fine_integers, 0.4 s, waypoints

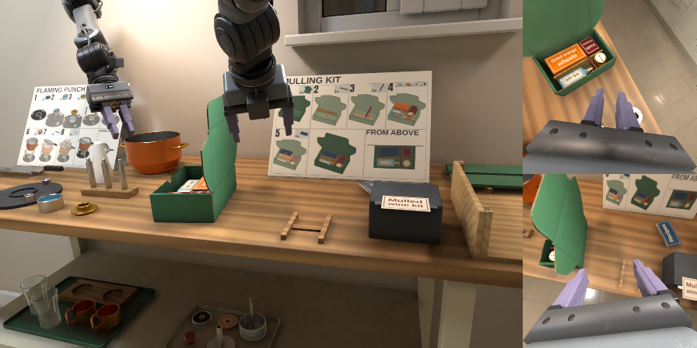R 212 -357 207, 46 45 -77, 76 -65 8, 81. L 110 28 180, -5 -61 -79, -100 8 0, 25. Base. Camera -228 -868 336, 62 73 -30, 75 -66 -6
21155,-35686,20735,-24959,-11906,-9489,8080,11016,2799,17982,17627,-19005,5989,2466,0,0,0

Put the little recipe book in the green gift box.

35223,-38708,15262,-24495,-12696,-9254,8080,11025,2816,17982,17623,-19007,5982,2467,9,8,1
